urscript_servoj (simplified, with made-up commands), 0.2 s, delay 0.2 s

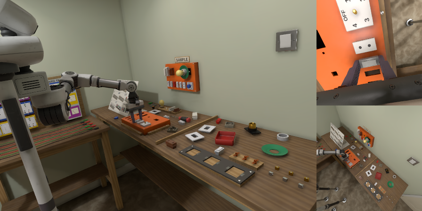R joints -68 107 103 105 77 73 -121, 714 146 59, 1 0 -100, -100 4 -1, 45. Torso joints 647. Base. Camera 132 -922 465, 56 78 -26, 79 -60 -13
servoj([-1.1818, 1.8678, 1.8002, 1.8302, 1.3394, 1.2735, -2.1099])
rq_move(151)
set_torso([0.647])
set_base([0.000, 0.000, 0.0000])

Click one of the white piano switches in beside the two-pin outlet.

servoj([-1.1779, 1.8598, 1.8117, 1.8266, 1.3429, 1.2677, -2.1076])
rq_move(179)
set_torso([0.646])
set_base([0.000, 0.000, -0.0002])
